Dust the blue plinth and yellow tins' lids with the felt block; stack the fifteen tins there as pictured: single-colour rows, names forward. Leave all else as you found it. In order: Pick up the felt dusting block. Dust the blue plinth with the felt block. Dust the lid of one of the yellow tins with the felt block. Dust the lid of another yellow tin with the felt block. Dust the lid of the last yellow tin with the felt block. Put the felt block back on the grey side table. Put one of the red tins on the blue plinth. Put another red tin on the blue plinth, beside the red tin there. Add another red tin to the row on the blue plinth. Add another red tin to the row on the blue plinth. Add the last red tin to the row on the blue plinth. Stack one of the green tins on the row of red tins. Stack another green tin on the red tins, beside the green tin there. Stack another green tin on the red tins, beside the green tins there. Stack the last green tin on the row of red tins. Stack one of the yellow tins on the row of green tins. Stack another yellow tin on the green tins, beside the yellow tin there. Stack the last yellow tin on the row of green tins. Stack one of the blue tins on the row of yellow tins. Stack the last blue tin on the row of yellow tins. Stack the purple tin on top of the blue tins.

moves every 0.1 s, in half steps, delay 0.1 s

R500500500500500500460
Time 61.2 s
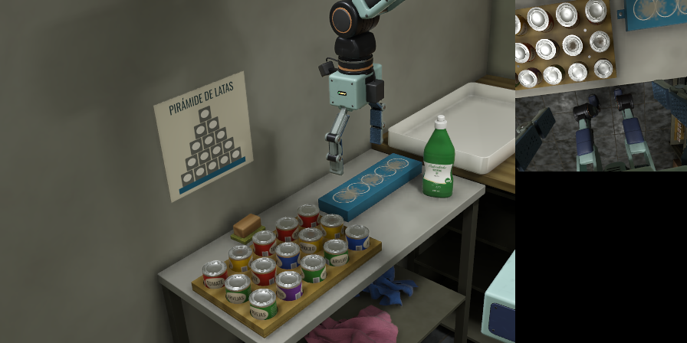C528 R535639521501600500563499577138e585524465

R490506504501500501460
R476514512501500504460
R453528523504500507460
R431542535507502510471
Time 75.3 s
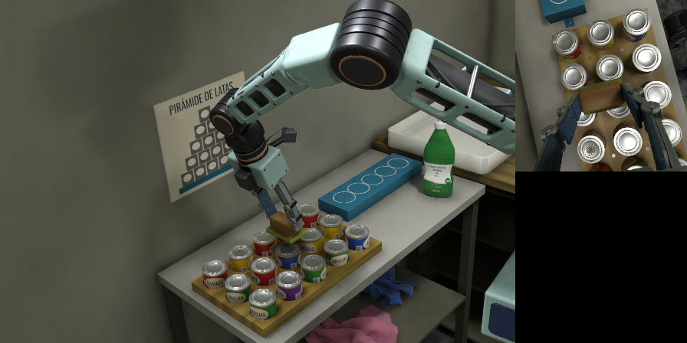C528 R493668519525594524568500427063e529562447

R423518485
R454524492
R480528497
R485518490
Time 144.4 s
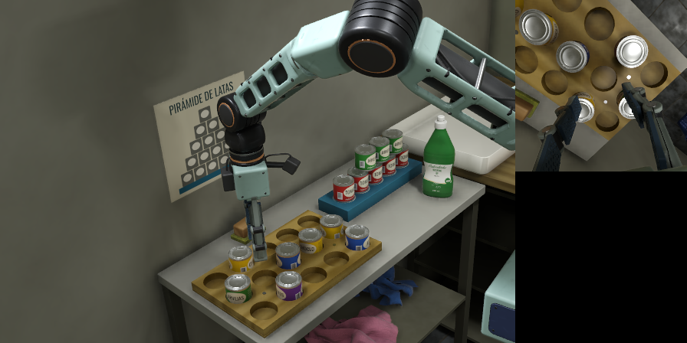C528 R481671499501600501513500401066e533556446

R455516444
R470510465500504500500
R486504483
hold
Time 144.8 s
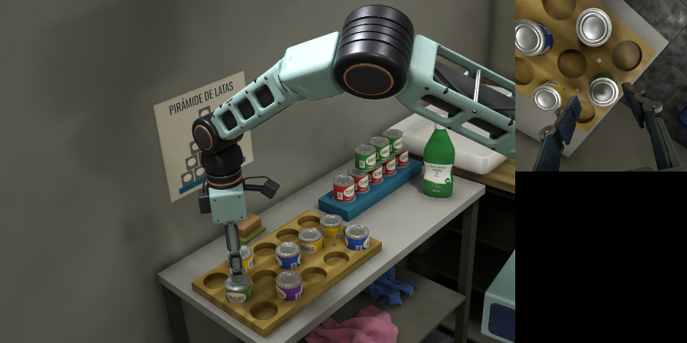C528 R472674489501600501508501400066e530560440

R501500501499500501500
hold
R500504500
R500518500
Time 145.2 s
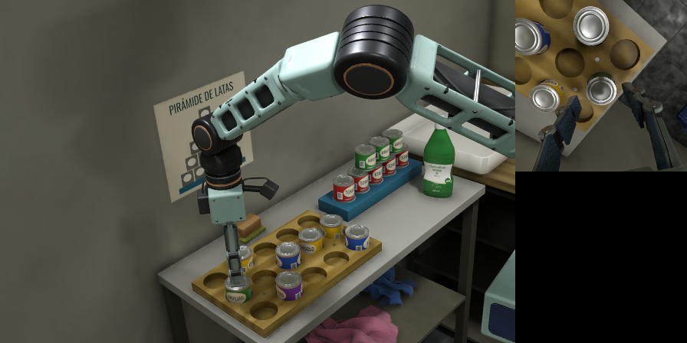C528 R472674488500600500508500400066e530560440

R501534501499500501500
R501542501
R501538501
R500526500
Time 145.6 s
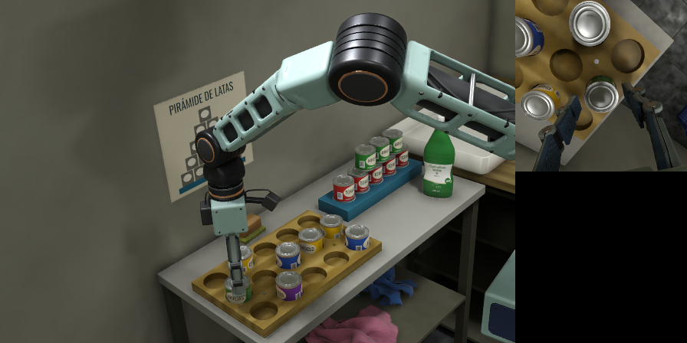C528 R473681488500600499508499400066e528563441

R500514500500500500475
R500506500
R499504501
hold
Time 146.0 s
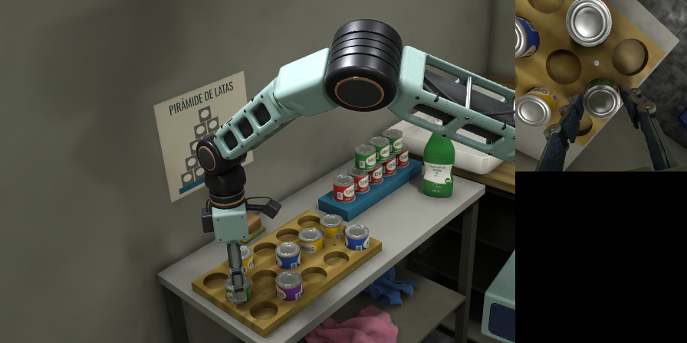C528 R472684488500600499508499400051e527565441

hold
hold
hold
R500482500
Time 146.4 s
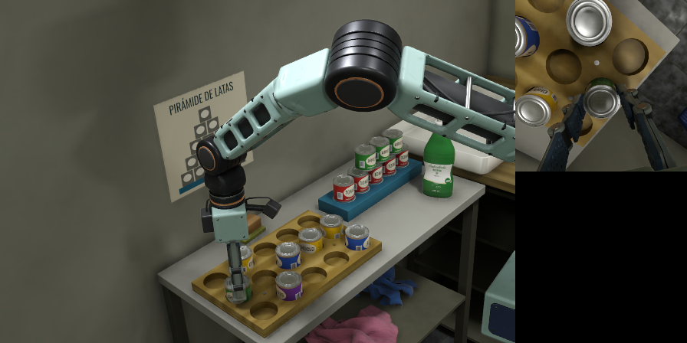C528 R472684489500600499508499400049e527565441

R500458500e512482486
R500434500500500500490
R504424504500498500500
R518430525500492500500
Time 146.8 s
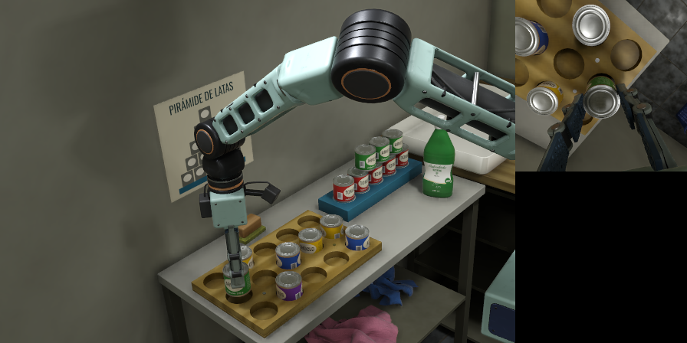C528 R472674489499600499508500400049e529562440

R540446551500484500500
R559468577500474500500
R571484593500468500500
R578492600501466499500
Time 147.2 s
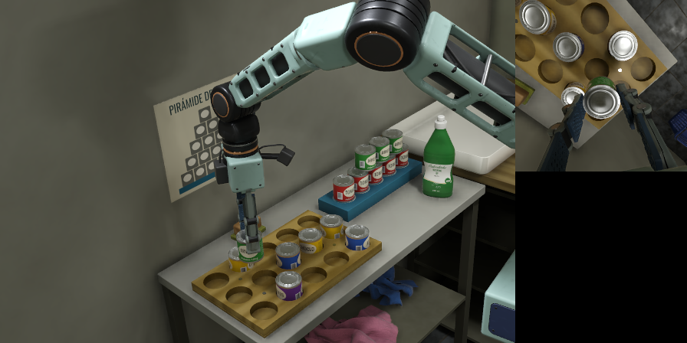C528 R482664501499600499523500403049e535553445

R579492601501466499500
R579494601501466499500
R579494601500464500500
R578494603501464499500
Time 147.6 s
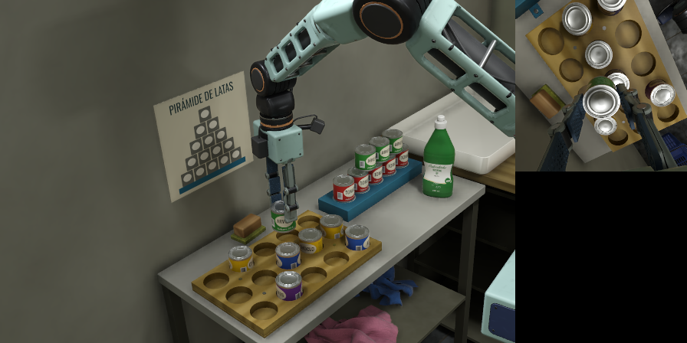C528 R499663523500600499548500412049e540549459

R576494601501466499500
R579496601501466499500
R578494600501466501500e525508567
R579494601501464501500
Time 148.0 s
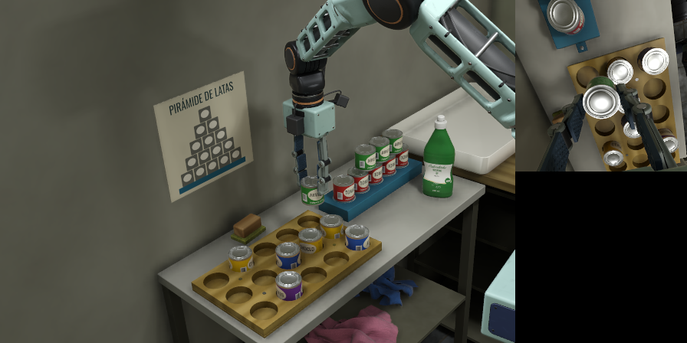C528 R516662545500600499569500427049e546549474

R578494600503464500500
R572494594501468499500
R564496582501472499500
R546498561501478501500
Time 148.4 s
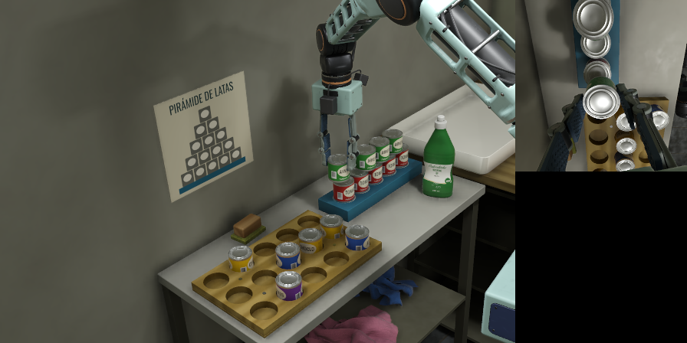C528 R532661566500600499585500447049e553552489

R531498539501486501500
R515496519501494499500
R503498506501498499500
hold
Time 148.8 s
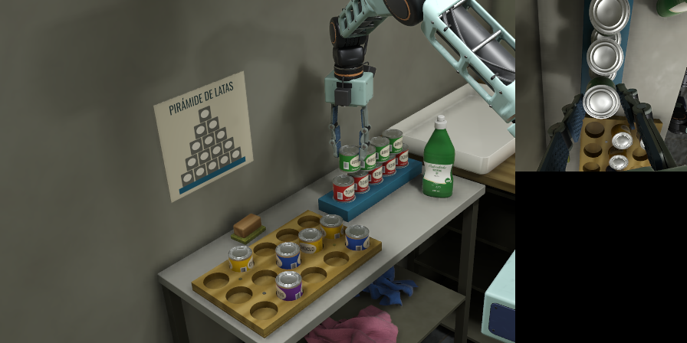C528 R538660573500600500589500455049e557554496

hold
R501512501
R506522503
R506526503
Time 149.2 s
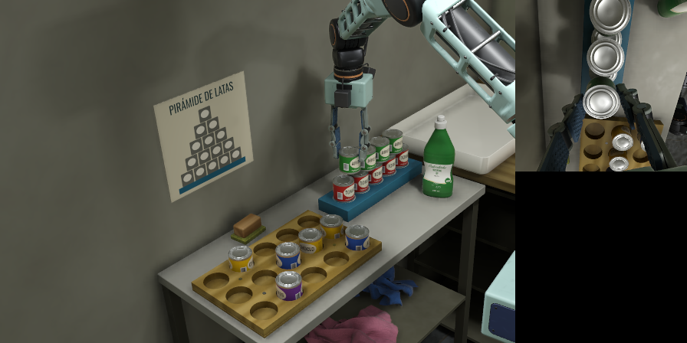C528 R538662573500600500589500455049e556555496

R501520501
R500514500
R501508501
hold
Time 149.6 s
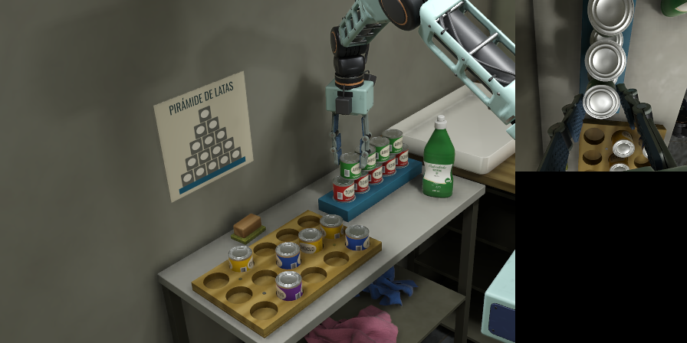C528 R538666574500600500589500455049e556556498

hold
R501504501500500500517
R501500501
hold
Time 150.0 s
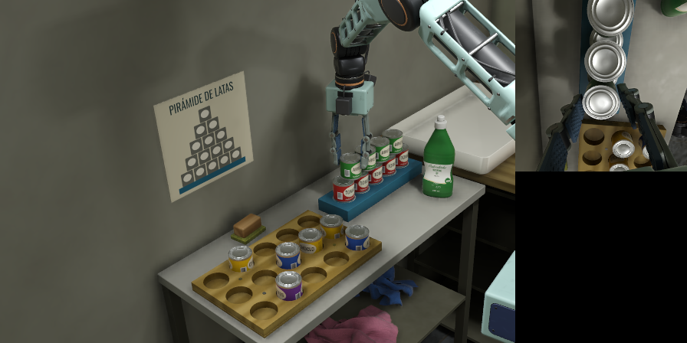C528 R538666574500600500589500455057e556557498

hold
hold
hold
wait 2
R499480499
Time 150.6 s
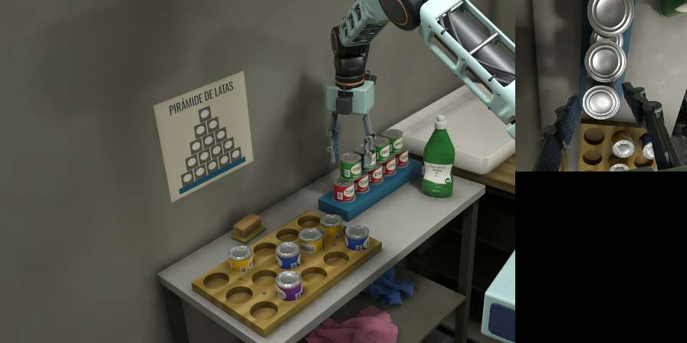C528 R538666574500600500589500455066e556556498

R497464494500502500500
R486466477500514500500
R474484455499528499500
R458504430499544499500
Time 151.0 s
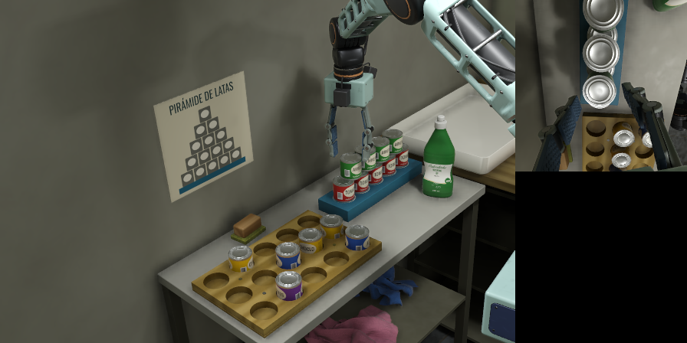C528 R537660571500600500586500449066e556553495

R450520412500556500500
R445528404500560500500e458490430
R445532401499562499500e455496429
R443534402499562499500e459500431
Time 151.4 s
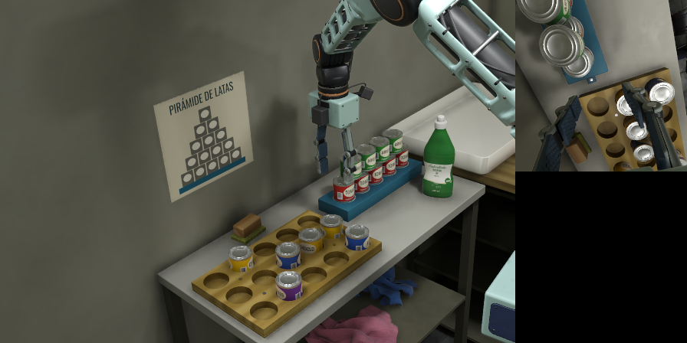C528 R526664552500600500558500419066e549550482

R443534402499562501500e464504430
R449530408499558501500e468506434
R453528415497554500500
R465520440499540499500
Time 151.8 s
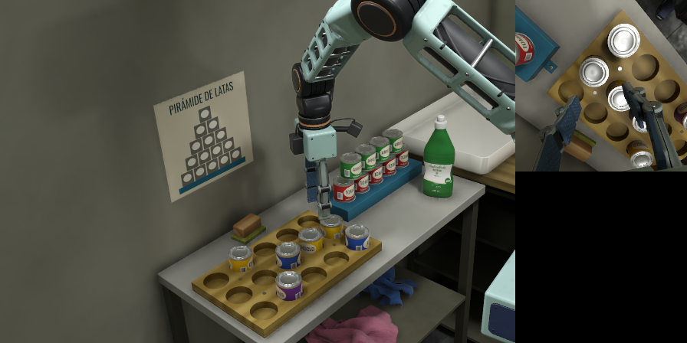C528 R514671531500600500517500401066e541550467

R477514461500526500500
R489506483
R497502494
hold
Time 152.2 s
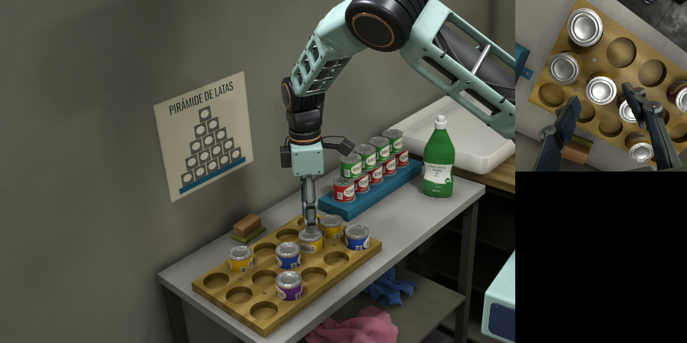C528 R510674524500600500500500400066e538551459

hold
R500518500
R500538500
R500546500
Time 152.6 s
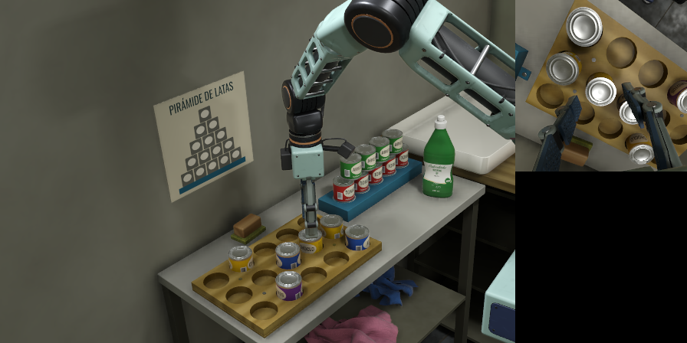C528 R510676524500600500501500400066e538552460

R500540500
R500526500500502500500
R500514500500502500475
R499508499500500500500
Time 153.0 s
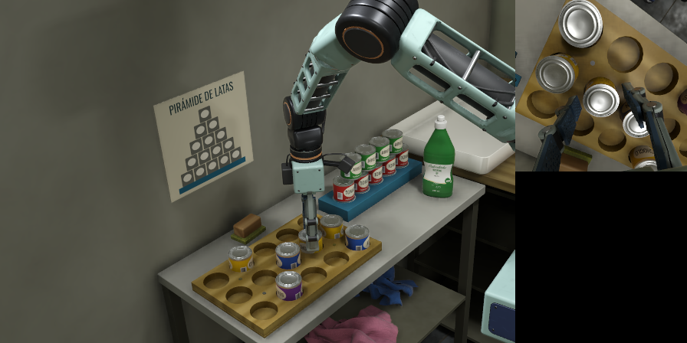C528 R510683524500600500500500400066e535556463

hold
R500502500
hold
hold
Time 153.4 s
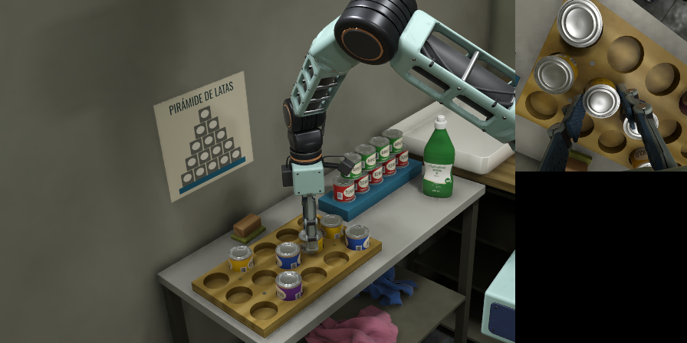C528 R510684524500600500500500400049e534557463

hold
hold
R500480500
R500456500
R500428500
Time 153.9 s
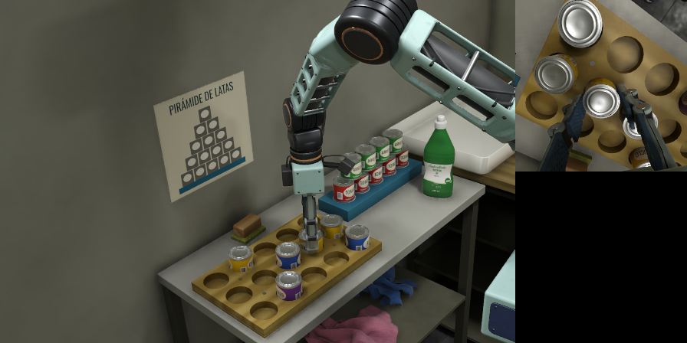C528 R510683524500600500500500400049e535556462

R501410504500498500500
R512406519500490500490
R529412539500480500500
R546420564499468499500
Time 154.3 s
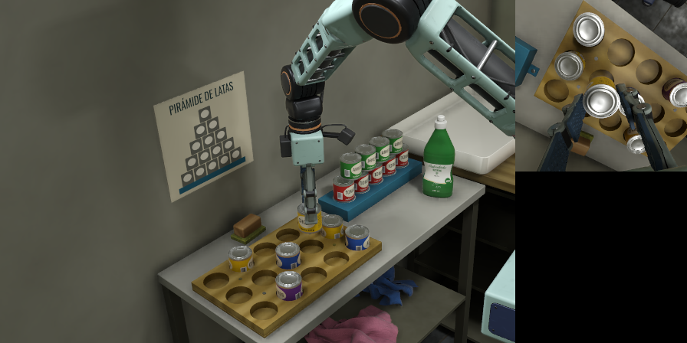C528 R511665525500600500503500400049e542547459

R560428584499458499500
R567442594500454500500
R571456598500452500500
R575470603500450500500
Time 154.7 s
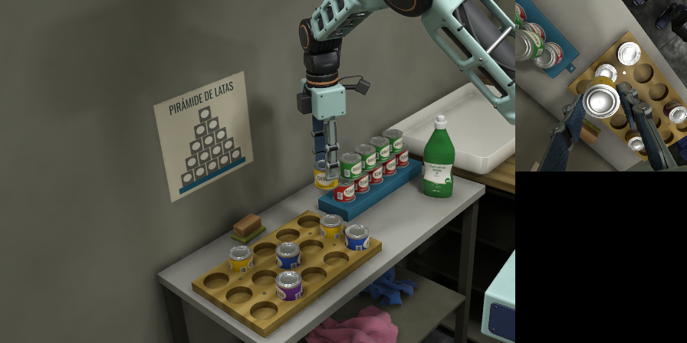C528 R523650542500600499532499405049e550542468

R576484604500450500500e523518571
R578492605503450500500
R576500604503452500500
R578504605503452500500
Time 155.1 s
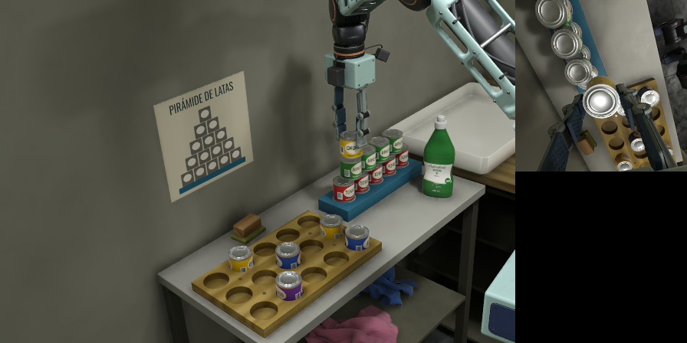C528 R539645564500600499564499423049e556545485

R578510605501452501500
R572510600501454501500
R563510587501460501500
R548508565503470500500
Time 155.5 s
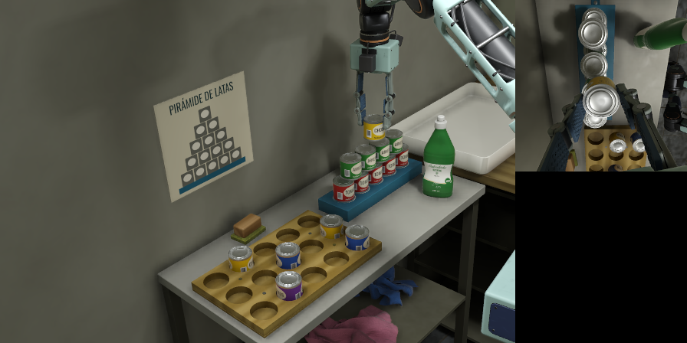C528 R556647587500600499587499450049e565555503

R531506542503482500500
R514502520501492499500
hold
hold
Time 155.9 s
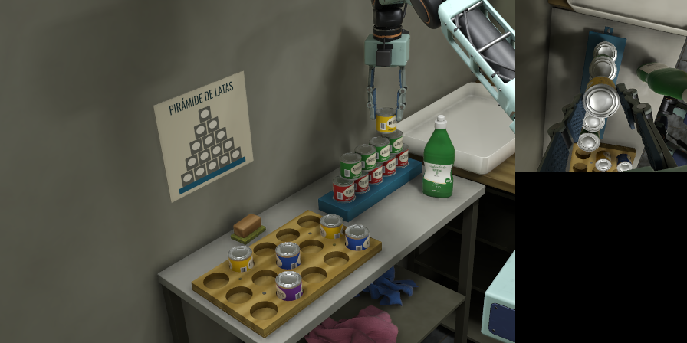C528 R563648597500600499593500464049e570561512

hold
R500510503501500501500
R500522503
R500526503
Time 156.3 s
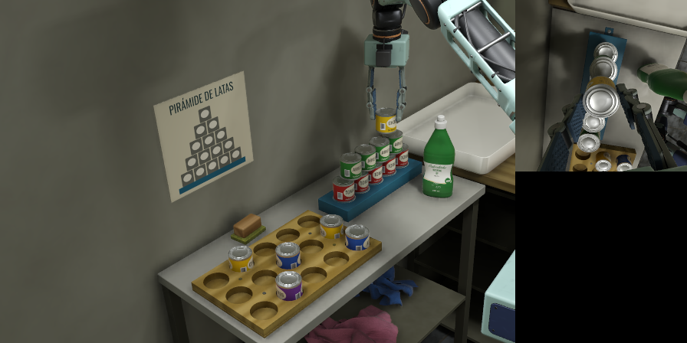C528 R563649597500600500593500464049e570561512

R499522501
R500516500
R500508500
R500504500
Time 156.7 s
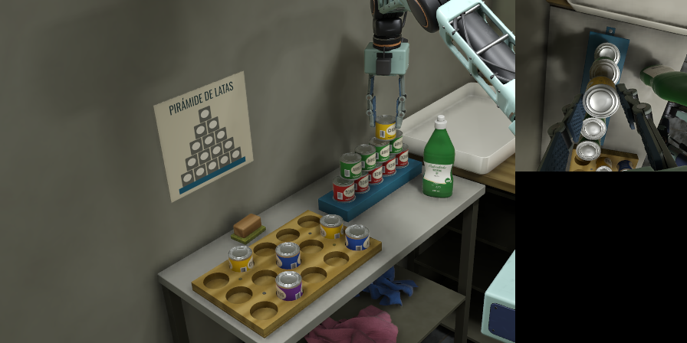C528 R563653598500600500593500464049e570563513

hold
hold
R500502500500500500517
R500500500
R500498500
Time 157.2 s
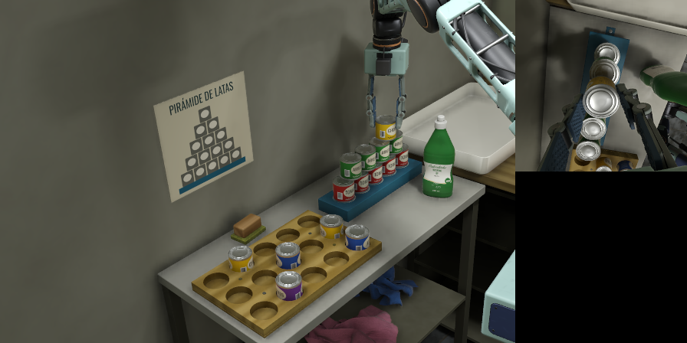C528 R563653598500600500593500464051e570563513

hold
hold
hold
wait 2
R500482500
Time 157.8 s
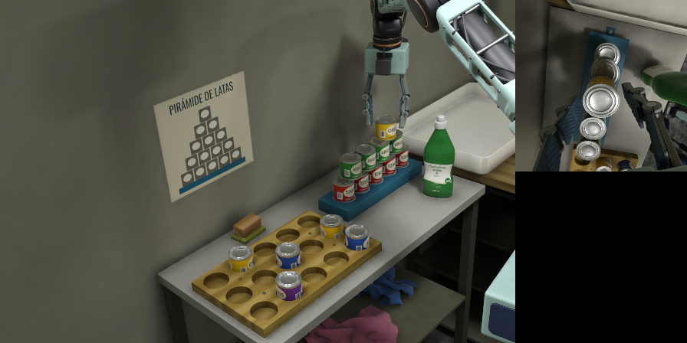C528 R563653598500600500593500464066e570563513

R496466496500498500500
R484466474500494500500
R467482451500492500500
R450502426500488500500e468452440
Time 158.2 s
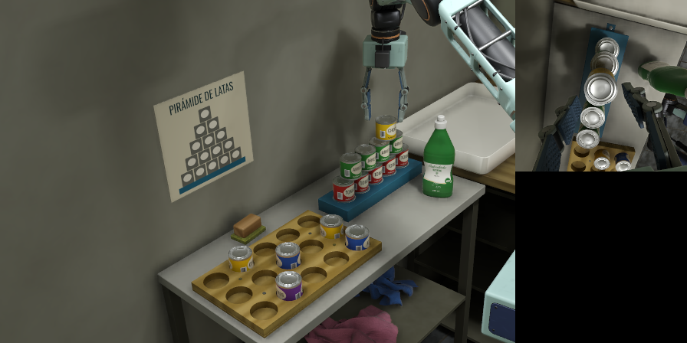C528 R561648594500600500594500467066e570559510

R439518406500482500500e464452430
R432532396500480500500
R432538396499480499500
R435544402499482499500
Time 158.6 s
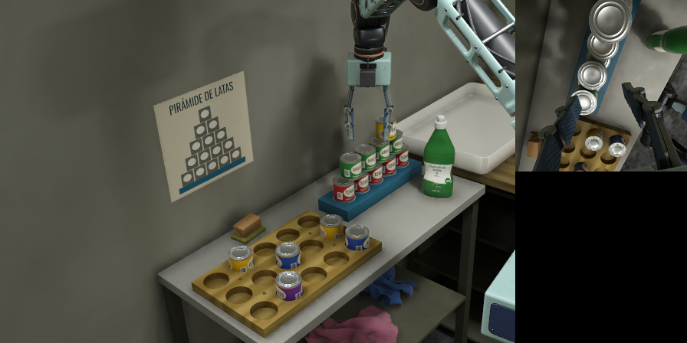C528 R548652574499600501598501480066e563549496

R433550401500482500500
R436554401500480500500
R439554404499480499500
R440554411499482499500
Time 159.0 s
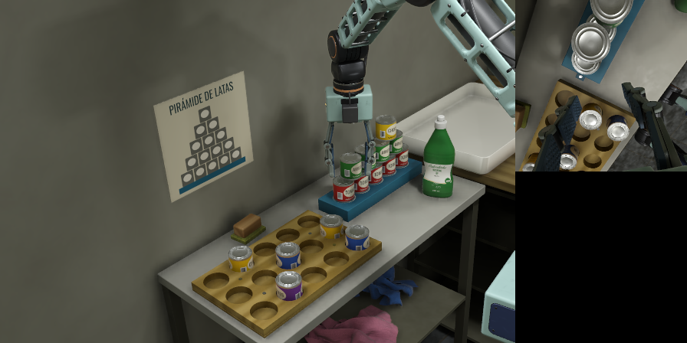C528 R534663552500600501600500494066e558544485

R447550421499484501500
R462538440499488501500
R477522464500494500500
R488510481
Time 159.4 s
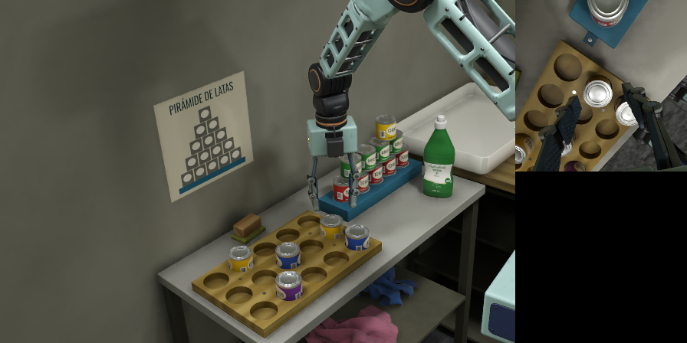C528 R524673537500600501600500505066e553545478

R496504496499498501500
hold
hold
R499518501
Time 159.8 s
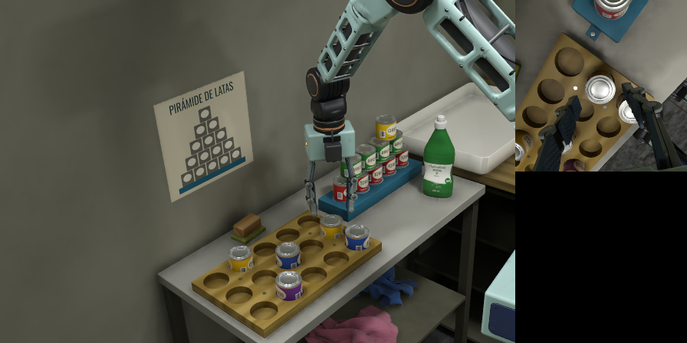C528 R523674536500600500600500506066e553545478

R500536503
R500544503499500499500
R501538501
R500528500
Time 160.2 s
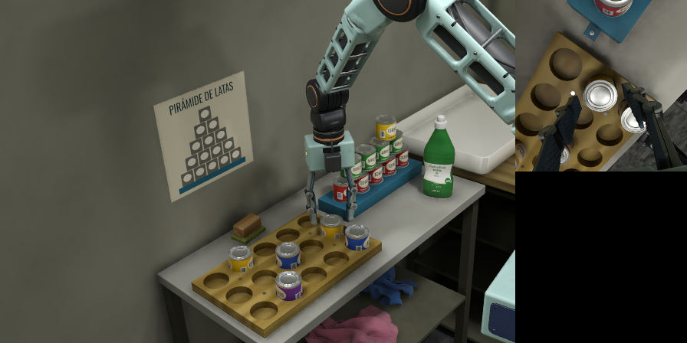C528 R523681536500600499600500506066e550548481

R500518500500500500475
R500508500
hold
hold
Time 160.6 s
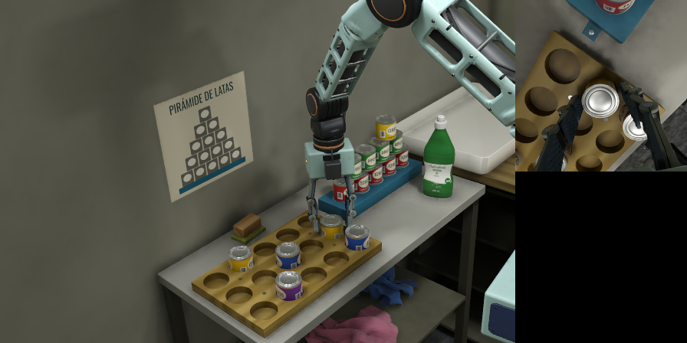C528 R523684536500600499600500506055e549551483

hold
hold
hold
R500482500
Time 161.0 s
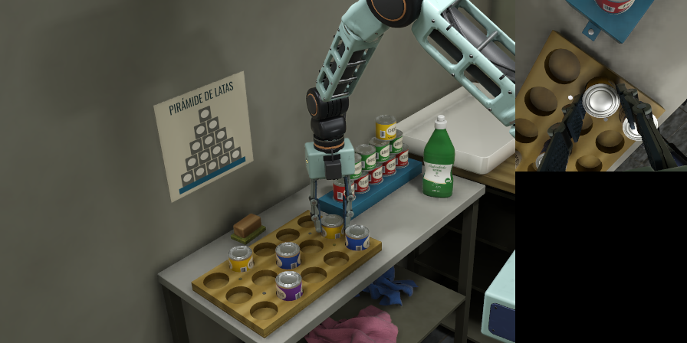C528 R523684536500600499600500506049e549551483

R500458500
R501426501500502500500
R504406507500504500500
R512392522500512500500
